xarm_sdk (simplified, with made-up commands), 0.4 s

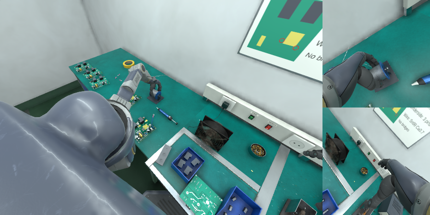R 459 -194 273, 15 7 -99, 89 42 17, 96, tips 15 -22 117, 21 116 118, 4 116 120, -13 117 116, -27 111 98. L 534 570 55, -10 -14 -99, -99 -6 10, 47, tips 15 -13 125, 24 -76 125, 6 -76 126, -10 -43 56, -22 -42 51. Base. Head 46 49. Camera 88 56 683, 45 46 -76, 71 -70 0
right.set_servo_cartesian([458.9, -193.8, 273.4, 170.2, -0.1, 115.3])
right.set_gripper_position(850)
right.move_thumb(14.7, -22.4, 117.1)
right.move_index(21.0, 116.1, 118.1)
right.move_middle(3.9, 116.3, 119.6)
right.move_ring(-12.7, 116.5, 115.9)
right.move_little(-27.5, 110.7, 97.7)
left.set_servo_cartesian([534.4, 569.6, 54.9, 174.0, -7.8, -85.9])
left.set_gripper_position(420)
left.move_thumb(14.8, -13.4, 124.5)
left.move_index(23.6, -76.0, 125.5)
left.move_middle(6.4, -75.8, 125.6)
left.move_ring(-10.4, -42.7, 55.8)
left.move_little(-22.0, -41.9, 50.8)
base.move(0.0, 0.0, 0.0)
head.move(45.6, 49.4)

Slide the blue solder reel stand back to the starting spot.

right.set_servo_cartesian([458.8, -193.8, 273.6, 170.2, -0.1, 115.3])
right.move_thumb(14.7, -22.8, 116.7)
right.move_index(21.1, 116.0, 118.2)
right.move_middle(4.0, 116.7, 119.9)
right.move_ring(-12.7, 116.5, 115.8)
right.move_little(-28.1, 113.6, 95.2)
left.set_servo_cartesian([533.8, 570.1, 54.0, 173.8, -7.9, -85.9])
left.set_gripper_position(607)
left.move_thumb(14.8, -3.6, 124.5)
left.move_index(23.6, -88.2, 125.5)
left.move_middle(6.4, -88.1, 125.6)
left.move_ring(-10.4, -40.6, 63.5)
left.move_little(-21.0, -39.3, 57.6)
base.move(-0.1, 0.0, 0.0)
